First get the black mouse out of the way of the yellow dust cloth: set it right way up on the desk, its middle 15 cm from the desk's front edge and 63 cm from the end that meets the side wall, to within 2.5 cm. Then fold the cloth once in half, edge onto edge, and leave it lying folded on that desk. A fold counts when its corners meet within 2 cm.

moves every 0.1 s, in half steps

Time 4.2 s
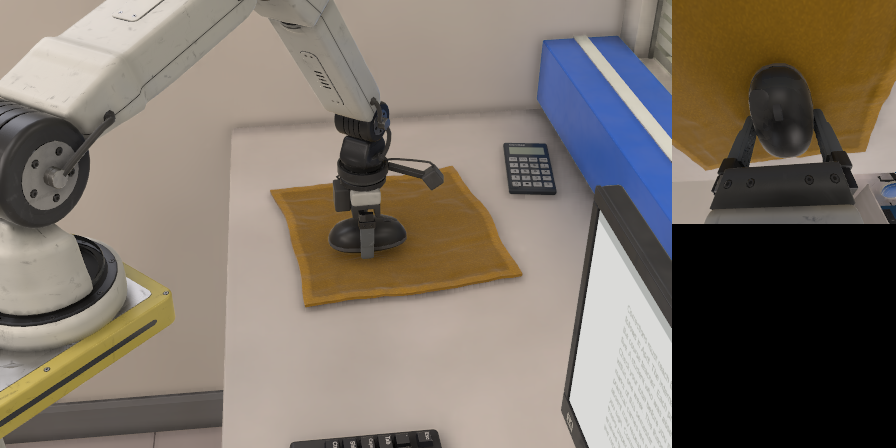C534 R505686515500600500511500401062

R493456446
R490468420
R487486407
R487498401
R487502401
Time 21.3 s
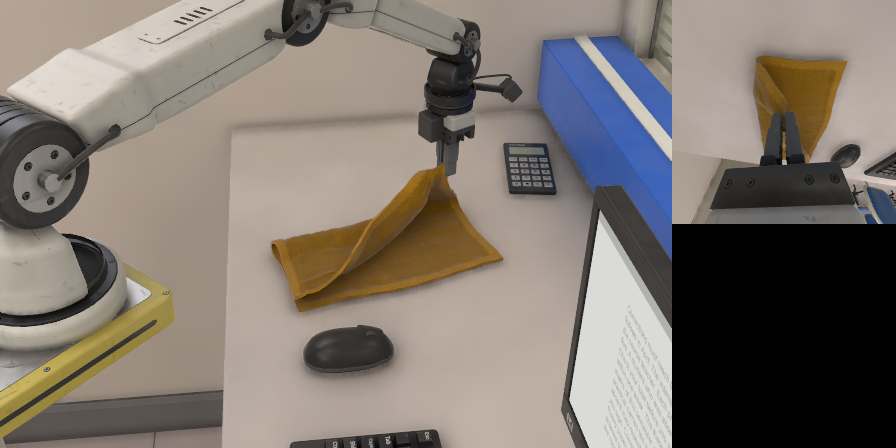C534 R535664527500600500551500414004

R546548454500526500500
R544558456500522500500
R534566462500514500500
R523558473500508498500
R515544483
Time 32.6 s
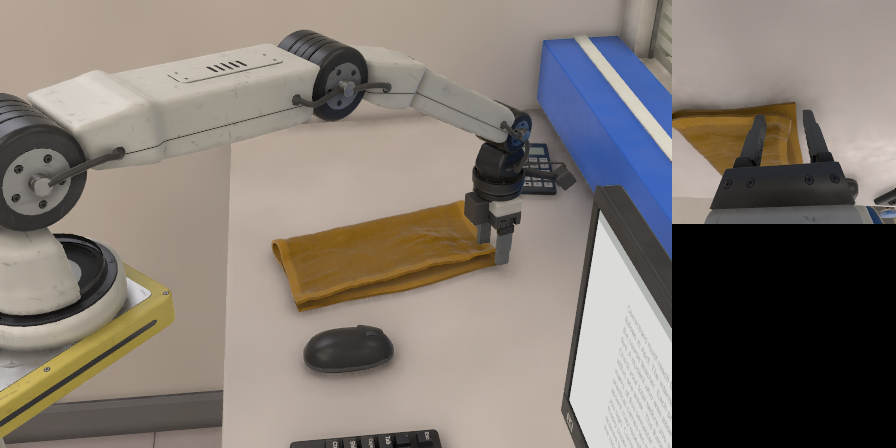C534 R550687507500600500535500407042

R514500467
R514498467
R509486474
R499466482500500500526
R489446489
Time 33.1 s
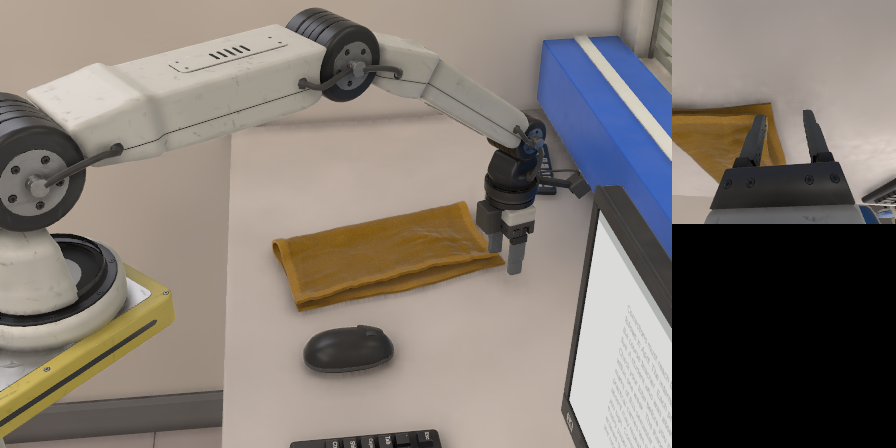C534 R553683500500600500536500407052

R480430493
R476432497
R480448499
R488470499
R494488500
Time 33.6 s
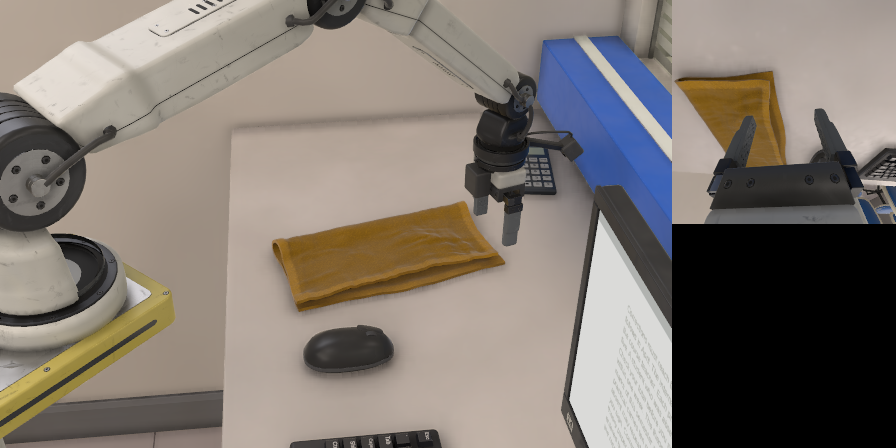C534 R548669499500600500535500406068

hold
hold
R498498502
R488486509
R475470519
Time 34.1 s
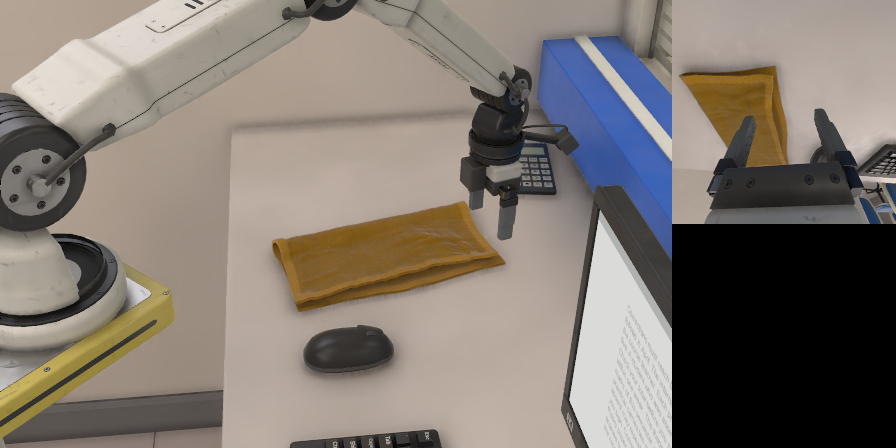C534 R546667500500600500536500407068

R461454530
R454448534
R461454530
R473468521
R485484511
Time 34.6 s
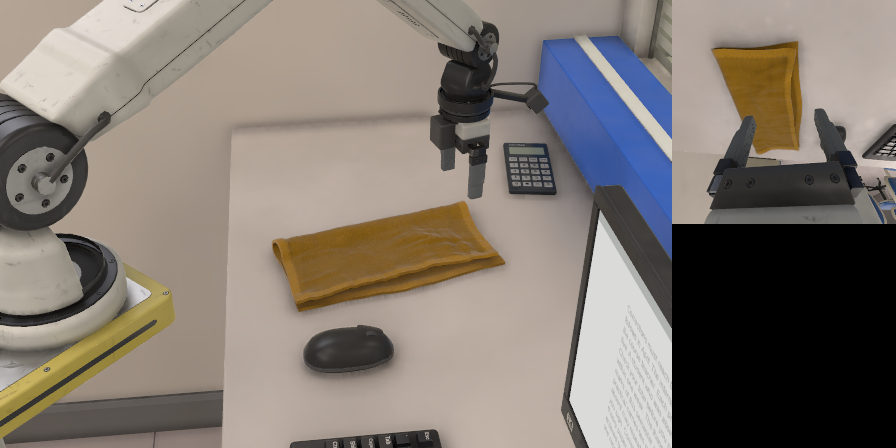C534 R537656507500600500535500406068

hold
hold
hold
hold
hold
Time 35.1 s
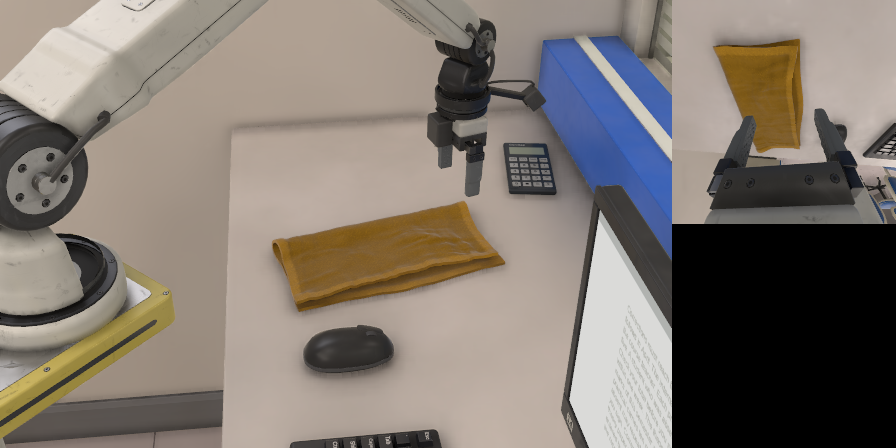C534 R537656507500600500535500407068

hold
hold
hold
hold
hold
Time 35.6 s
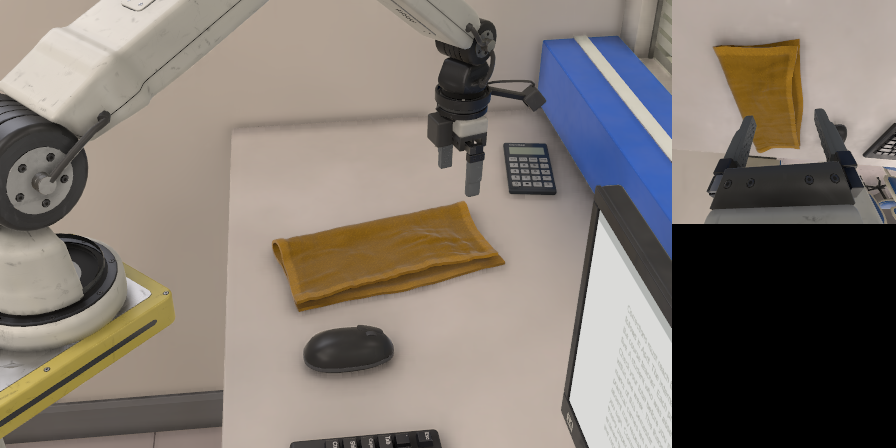C534 R537656507500600500535500407068

done
